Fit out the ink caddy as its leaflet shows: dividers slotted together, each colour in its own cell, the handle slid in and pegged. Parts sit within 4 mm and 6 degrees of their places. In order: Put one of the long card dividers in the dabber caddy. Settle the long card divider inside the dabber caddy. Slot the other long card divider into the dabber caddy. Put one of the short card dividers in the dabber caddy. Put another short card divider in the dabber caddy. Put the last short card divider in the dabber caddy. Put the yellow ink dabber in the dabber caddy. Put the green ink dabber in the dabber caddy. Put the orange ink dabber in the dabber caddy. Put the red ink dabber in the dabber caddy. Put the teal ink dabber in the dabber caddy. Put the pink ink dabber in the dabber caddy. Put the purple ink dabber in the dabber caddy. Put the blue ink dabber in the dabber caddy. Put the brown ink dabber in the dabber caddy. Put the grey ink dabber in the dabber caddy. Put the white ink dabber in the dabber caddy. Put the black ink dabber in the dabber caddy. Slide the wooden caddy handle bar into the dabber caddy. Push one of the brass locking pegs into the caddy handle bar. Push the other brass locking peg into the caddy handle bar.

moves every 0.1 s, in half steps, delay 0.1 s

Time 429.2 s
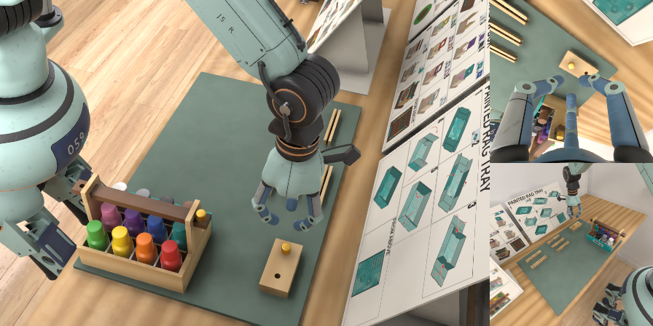C545 R521675390499600500473500404028t500478647i519511646m480511646e461564430

R500568500
R499542499
R497520500
hold
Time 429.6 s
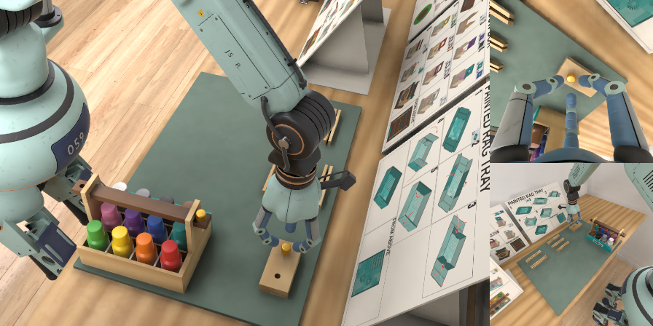C545 R521686390499600500474500403028t500478647i519511646m480511646e464569428

R500500500
hold
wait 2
R501514499
R501526499t500503500i498499500m503498500
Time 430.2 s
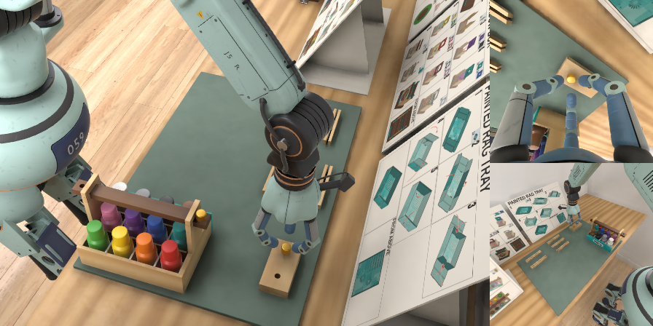C545 R521687390500600500474500403028t500478647i519511646m480511646e464570427

R501526499t500503499i496498499m504498499
R501520499t500504500i496498500m503498500
R500512500t500505500i496498500m504498500
R500506500i497498501
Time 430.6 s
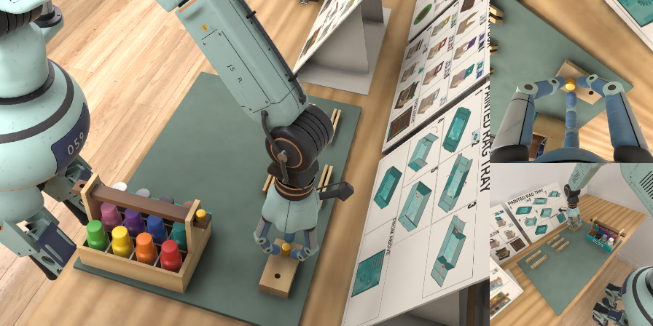C545 R521691390500600500474500403020t500482646i515509646m484509646e466573427

Rt500504500i496498500m503498500
R500502500t500504500i496498500m504498500
Rm504498500
Rt500502499i497498499m503498499
Rt500505497i493496496m506496496
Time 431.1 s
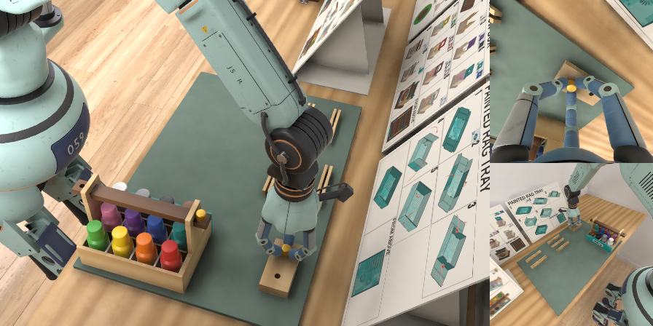C545 R521692390500600500474500403013t500486647i513507647m487508647e466573426

Rt500506496i492495495m507495495
R500498500t500506497
R500484500m507496496
R500468500500498500500
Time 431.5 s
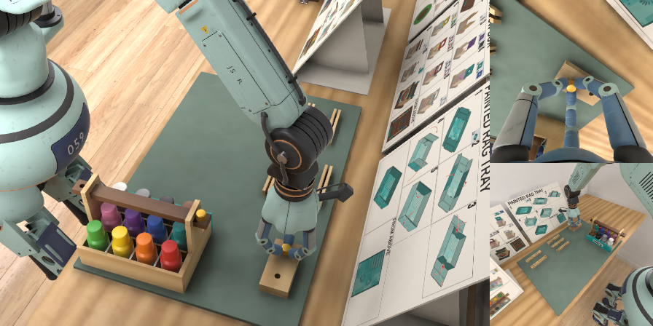C545 R521691390500600500474500403012t500486646i512506646m487507646e466572427

R500448500500492500500
R500428500500486500500
R499410501500478500500
R493398501500472500500
